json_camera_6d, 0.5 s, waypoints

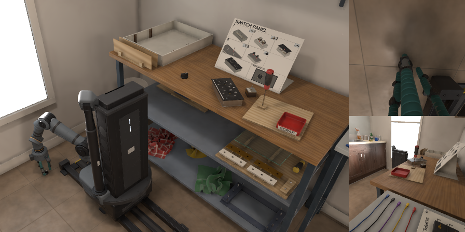R -935 392 2268, -5 80 60, -11 -60 79, 52. Base. Camera 1745, 5 -80 -60
{"arm": {"position": [-0.935, 0.392, 2.268], "rotation": [-0.993, 0.028, -0.115, -0.108, -0.602, 0.791], "gripper": 0.052}, "base": [0.000, 0.000, 0.000]}

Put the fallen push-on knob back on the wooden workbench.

{"arm": {"position": [-0.935, 0.394, 2.269], "rotation": [-0.993, 0.026, -0.118, -0.110, -0.603, 0.790], "gripper": 0.011}, "base": [0.000, 0.000, 0.000]}
